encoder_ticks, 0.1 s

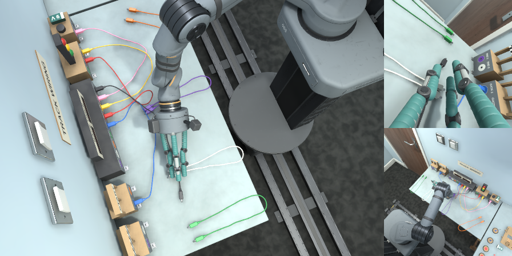R joints 56 -69 82 90 -47 -68 117, 563 207 57, 23 85 -47, 12 46 88, 26. Torso joints 842. Base. Camera 575 348 1078, -10 -25 -96, -93 37 0
2682,1257,2985,3066,1516,1272,3378,26,842,0,0,2048

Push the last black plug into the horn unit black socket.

2682,1258,2986,3066,1517,1273,3376,26,842,0,0,2048
